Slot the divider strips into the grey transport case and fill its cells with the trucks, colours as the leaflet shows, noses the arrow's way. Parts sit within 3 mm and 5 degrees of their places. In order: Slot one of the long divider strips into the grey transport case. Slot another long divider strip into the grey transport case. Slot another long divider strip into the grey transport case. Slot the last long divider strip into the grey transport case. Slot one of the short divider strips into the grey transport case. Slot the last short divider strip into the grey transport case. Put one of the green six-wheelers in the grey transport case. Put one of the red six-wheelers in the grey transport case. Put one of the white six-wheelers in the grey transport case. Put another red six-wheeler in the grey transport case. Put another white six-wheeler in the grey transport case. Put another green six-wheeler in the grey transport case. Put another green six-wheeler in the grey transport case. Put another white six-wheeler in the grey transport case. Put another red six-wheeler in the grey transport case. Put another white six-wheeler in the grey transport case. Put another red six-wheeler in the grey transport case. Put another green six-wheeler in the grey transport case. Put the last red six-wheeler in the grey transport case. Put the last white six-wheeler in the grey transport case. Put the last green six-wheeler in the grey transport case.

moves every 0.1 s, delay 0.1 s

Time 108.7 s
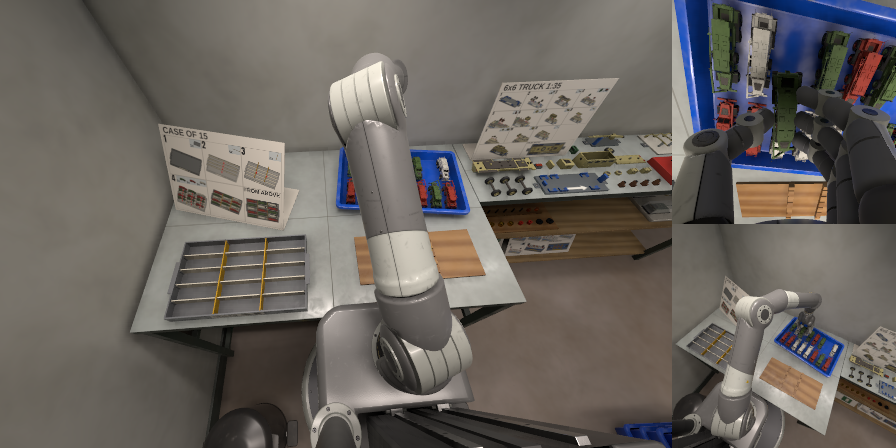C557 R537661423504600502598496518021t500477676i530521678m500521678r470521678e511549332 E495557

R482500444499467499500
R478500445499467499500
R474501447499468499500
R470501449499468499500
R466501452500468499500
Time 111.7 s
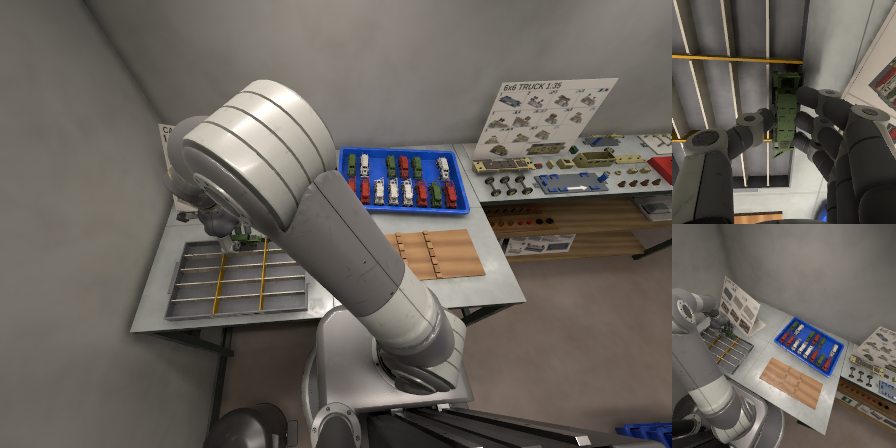C557 R423670348499600507492493599021t500477676i530521678m500521678r470521678e482540295 E495557

R501520500
R501513500
R500506501
hold
hold
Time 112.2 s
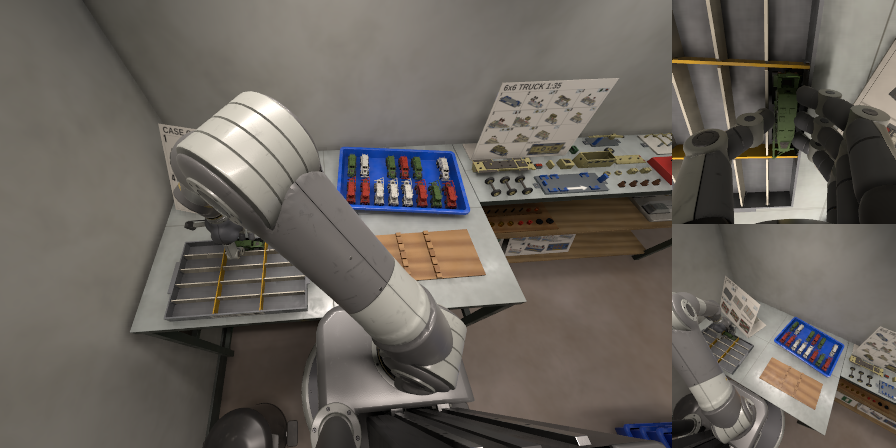C557 R423678348499600507493493599021t500477676i530521678m500521678r470521678e479542296 E495557

R501501500t500514495i500492497m500492497r500491497
Rt500505498i500497499m500497499r500497499
Rt500499500i500501500m500501500r500501500
Rt500498500i500502500m500502500r500502500
Rt500497500i500503500m500503500r500503500
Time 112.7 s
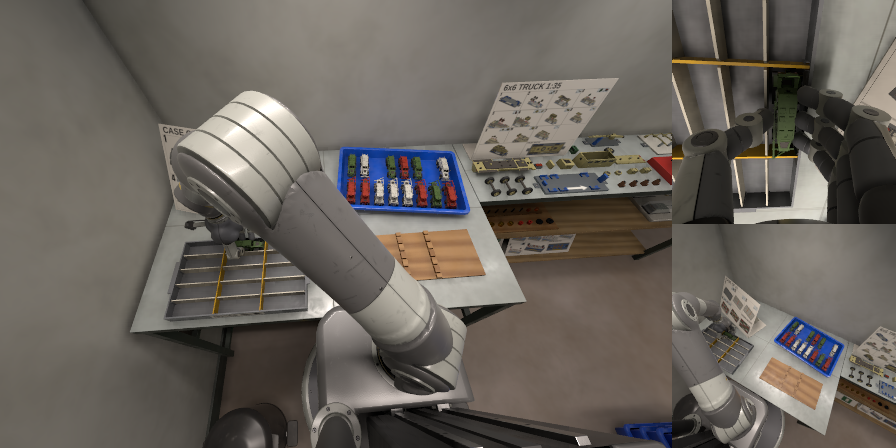C557 R423678348499600507493493600024t500476676i530523678m500523678r470523678e480542296 E495557

hold
hold
hold
R500499501r500502500
R500490501t500499500
R502481501r500502500
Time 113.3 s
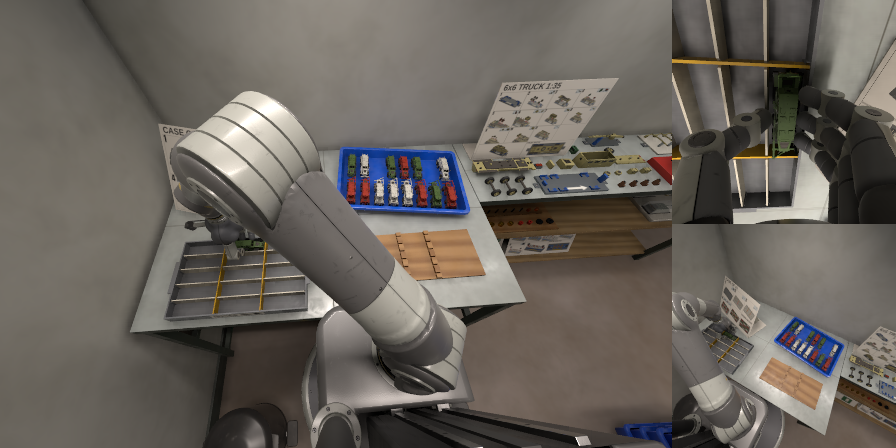C557 R423677348499600507493493599028t500474676i530525678m500525678r470525678e480542296 E495557

R514477501m500499500
R528478502500498500500m500500501r500499500
R544485504500491500500r500499500
R556493505499483499500
R562498507499478499500
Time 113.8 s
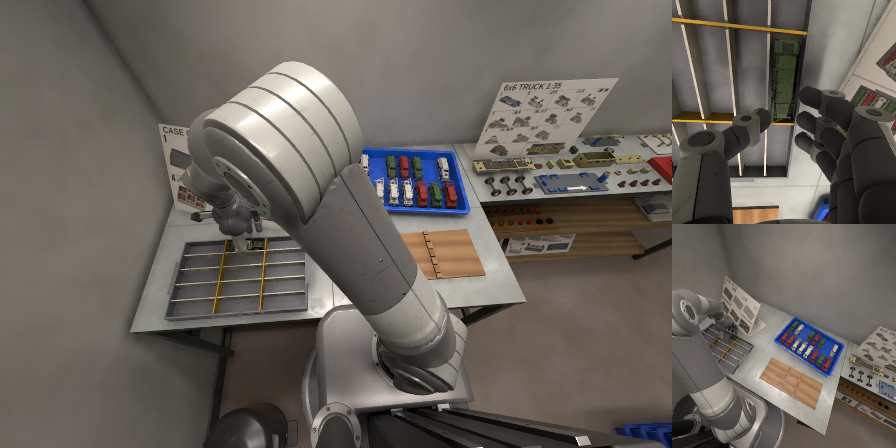C557 R438667350498600507483493598029t500473676i530525678m500525679r470525678e495532294 E495557

R562499509499476499500m500500499
R562499511499476499500
R560499514499475499500
R559499519499475499500
R557499524499475499500
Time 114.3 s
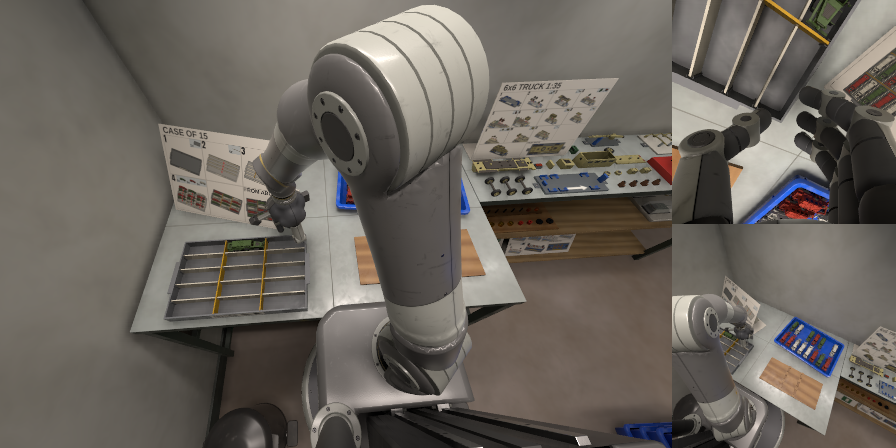C557 R472666356496600505440494580028t500473676i530525678m500525678r470525678e514526296 E495557

R553499531500475499500
R550500536500475499500e512504518
R543501543499475499500
R536501550500475499500
R530501555500475499500
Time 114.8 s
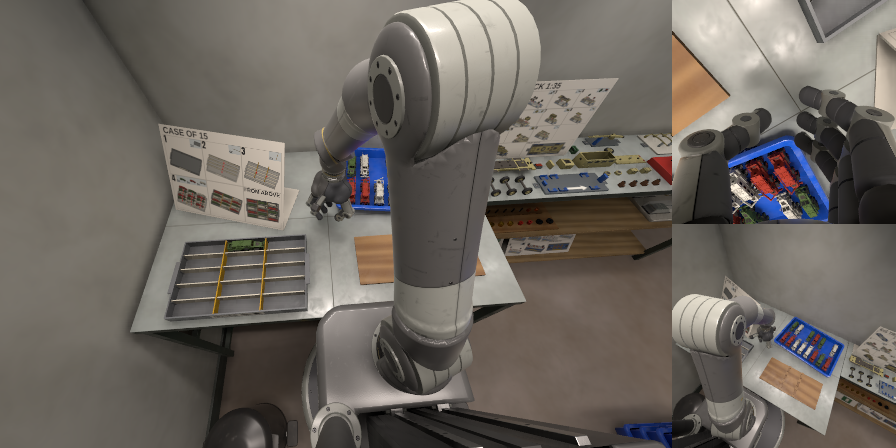C557 R499666376495600501410495543028t500473676i530525678m500525678r470525678e522529309 E495557

R527501556500476499500
R523503553501480499500
R520505547501485499500
R514508533501491499500
R508510519501496500500
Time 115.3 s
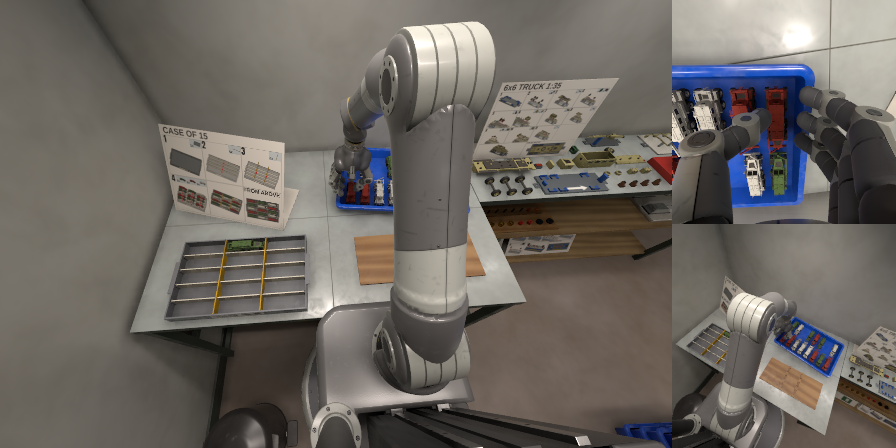C557 R513668404496600499400497508028t500473676i530525678m500525678r470525678e527540327 E495557

R503506508
hold
hold
hold
R500508500
